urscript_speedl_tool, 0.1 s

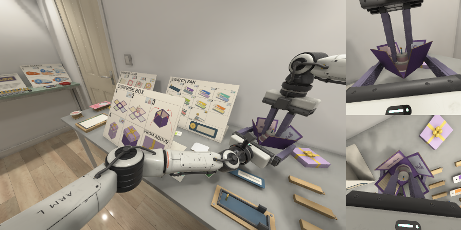R 392 287 370, -1 100 1, 46 1 -89, 31. L 400 306 374, 89 0 46, 46 0 -89, 128. Base. Camera 1246, 0 47 88, 100 0 0

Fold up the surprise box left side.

speedl(in_tool([-0.002, 0.004, 0.012, 0.00, 0.00, 0.00]), a=5) # right
rq_move(199) # right
speedl(in_tool([0.003, 0.000, 0.001, 0.00, 0.00, 0.00]), a=5) # left
rq_move(0) # left
set_base([0.000, 0.000, 0.00])
